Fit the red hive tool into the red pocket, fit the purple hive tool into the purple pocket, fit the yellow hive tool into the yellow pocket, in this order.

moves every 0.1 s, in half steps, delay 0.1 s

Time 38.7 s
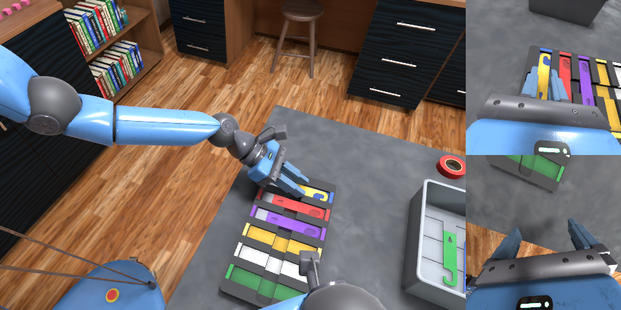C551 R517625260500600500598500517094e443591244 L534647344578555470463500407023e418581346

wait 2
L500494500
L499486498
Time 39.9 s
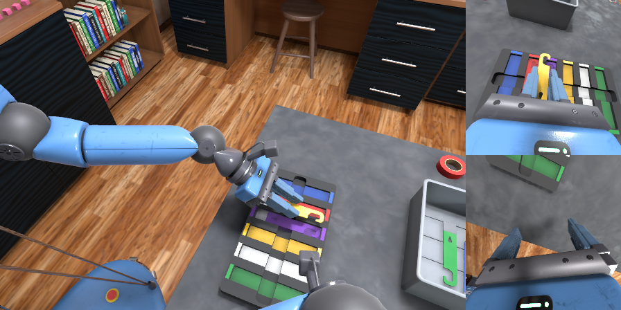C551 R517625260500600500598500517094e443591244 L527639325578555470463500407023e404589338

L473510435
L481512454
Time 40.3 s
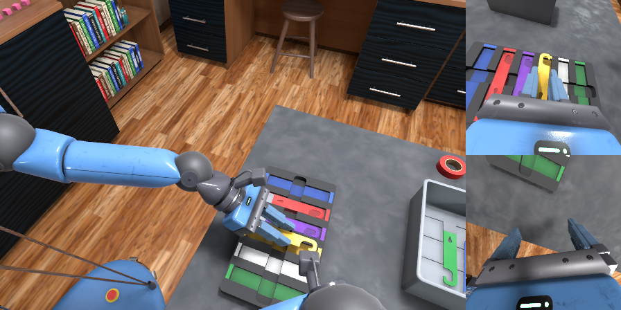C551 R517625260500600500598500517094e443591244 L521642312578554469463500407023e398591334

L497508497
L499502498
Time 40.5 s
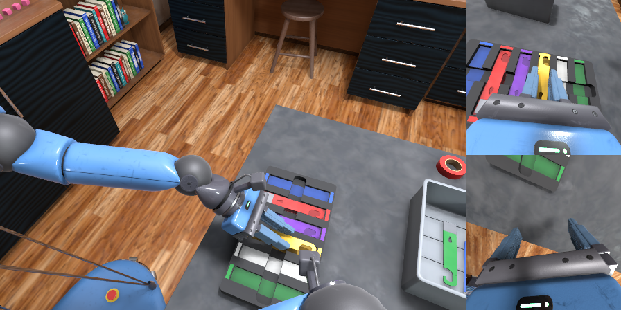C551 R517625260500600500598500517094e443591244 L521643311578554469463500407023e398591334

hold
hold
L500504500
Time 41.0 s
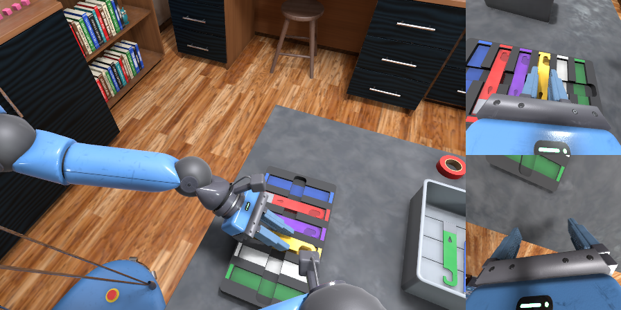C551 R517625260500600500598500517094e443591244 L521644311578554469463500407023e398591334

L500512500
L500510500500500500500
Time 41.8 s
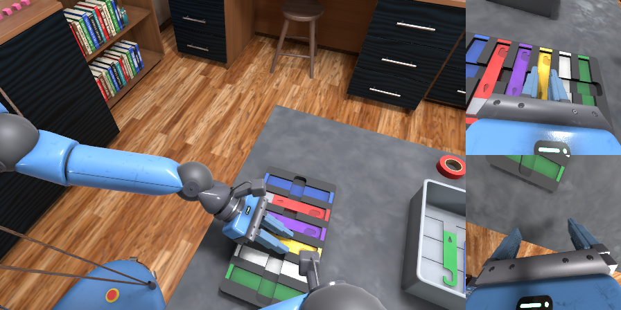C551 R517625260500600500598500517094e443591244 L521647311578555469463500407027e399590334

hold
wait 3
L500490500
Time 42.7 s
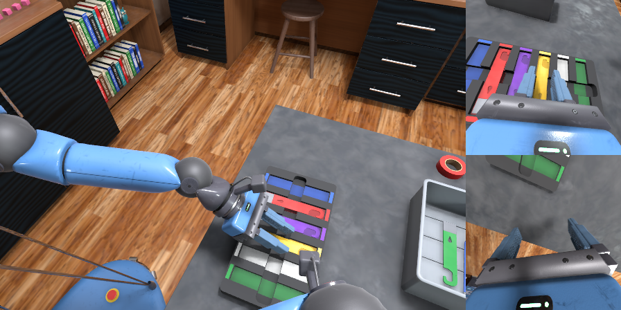C551 R517625260500600500598500517094e443591244 L521643311578555469463500407033e398591334

L476420509500500500540
L464422513500500500540
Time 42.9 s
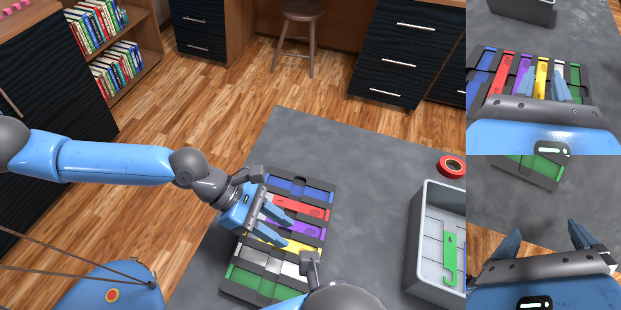C551 R518625260500600500598500517094e443591244 L520635312578555469463500407041e395592334

L459434516500500500538
L467456514
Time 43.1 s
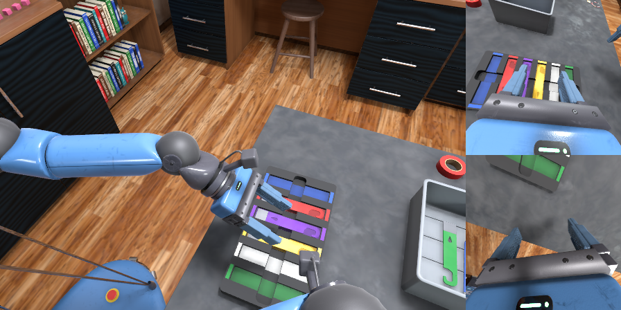C551 R517625260500600500598500517094e443591244 L516626313578555470464500407070e390593335

L481476508
L491490502
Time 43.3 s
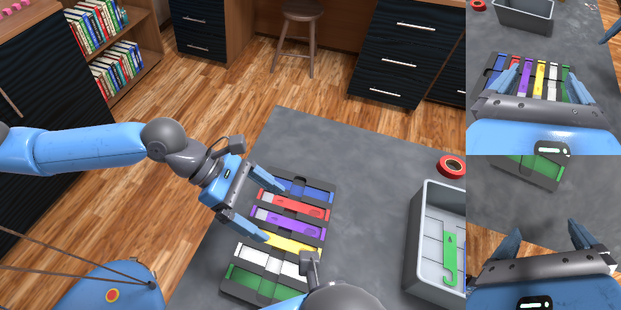C551 R517624260500600500598500517094e443591244 L512621315578555470464500407094e386593335

hold
L500500500
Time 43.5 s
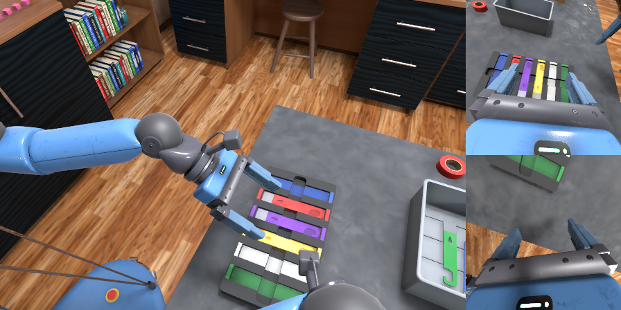C551 R517624260500600500598500517094e443591244 L511620315578555470464500407094e385594335

hold
hold
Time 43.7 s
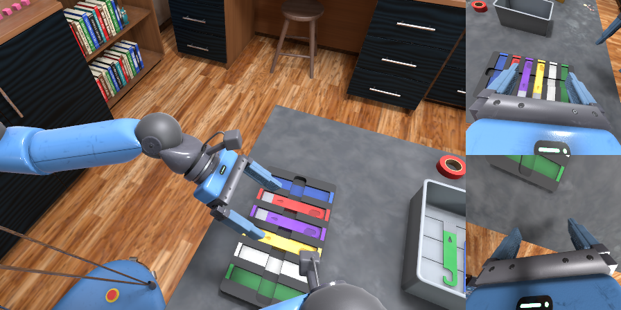C551 R518625260500600500598500517094e443591244 L511620315578555470463500407094e385594335

hold
hold
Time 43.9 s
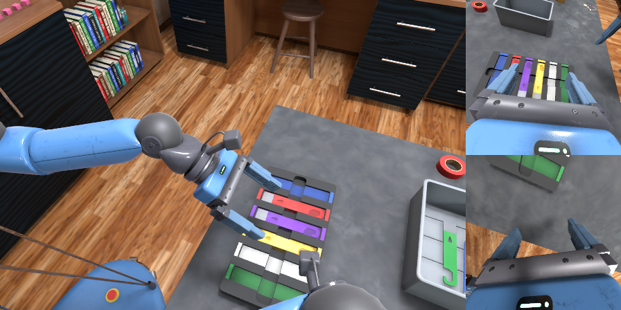C551 R517625260500600500598500517094e443591244 L511620315578555470463500407094e385594335

hold
hold
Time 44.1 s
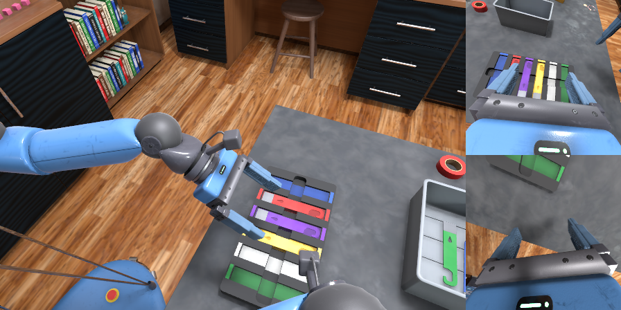C551 R517625260500600500598500517094e443591244 L511620315578555470463500407094e385594335

hold
hold
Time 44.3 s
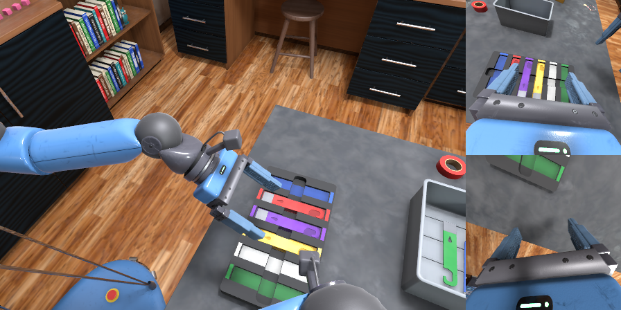C551 R517625260500600500598500517094e443591244 L511620315578555470463500407094e385594335

done
